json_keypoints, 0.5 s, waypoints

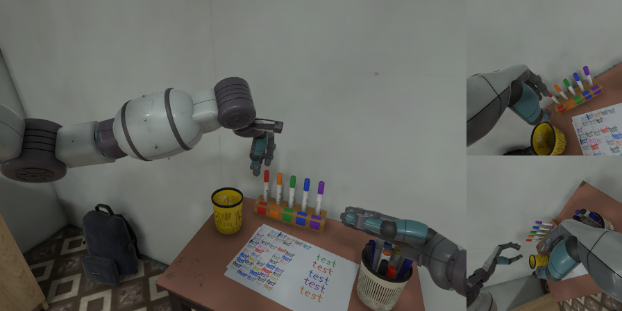R 640 -246 247, -12 99 0, 81 9 -58, 41, tips 21 27 153, 34 88 154, 9 89 154. L 733 37 234, 8 6 -100, -97 -24 -9, 34, tips 21 -31 153, 34 -85 154, 9 -85 155. Base. Camera 182 -328 595, 68 58 -45, 64 -77 -2
{"right": {"points": [653.5, -364.9, 247.1, 615.2, -248.5, 264.5, 664.3, -242.8, 229.5], "thumb": [21.2, 27.4, 153.0], "index": [33.7, 88.1, 154.3], "middle": [9.1, 88.5, 154.3]}, "left": {"points": [723.2, 30.6, 353.3, 706.4, 30.8, 231.4, 758.8, 43.9, 236.3], "thumb": [21.2, -30.6, 153.3], "index": [34.1, -85.2, 154.3], "middle": [8.8, -85.2, 154.7]}, "base": [0.0, 0.0, 0.000]}

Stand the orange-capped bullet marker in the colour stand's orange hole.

{"right": {"points": [654.8, -364.4, 248.8, 615.3, -248.2, 265.2, 664.3, -242.4, 230.1], "thumb": [21.3, 27.2, 152.9], "index": [34.1, 87.6, 154.0], "middle": [9.1, 88.7, 154.0]}, "left": {"points": [658.2, 37.9, 377.4, 640.0, 38.4, 255.6, 693.1, 51.8, 260.1], "thumb": [21.2, -30.5, 153.3], "index": [34.0, -85.1, 154.3], "middle": [8.8, -85.7, 154.7]}, "base": [0.0, 0.1, 0.000]}
